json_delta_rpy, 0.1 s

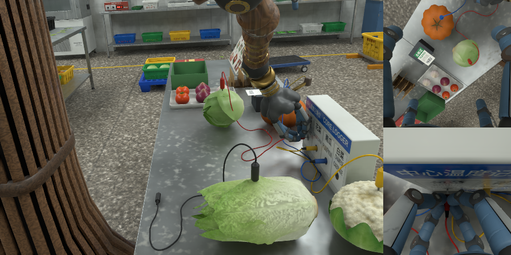R 753 123 74, 53 4 -85, -55 -74 -37, 13, tips 0 -15 176, 13 0 175, 3 17 177, -17 -3 177. L 665 385 456, 0 0 -100, 0 -100 0, 195, tips 0 110 179, 110 0 179, 0 -110 179, -110 0 179. Camera 478 -913 571, -7 91 -41, 100 5 -5

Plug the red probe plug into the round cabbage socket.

{"right": {"grip": 0.05}}
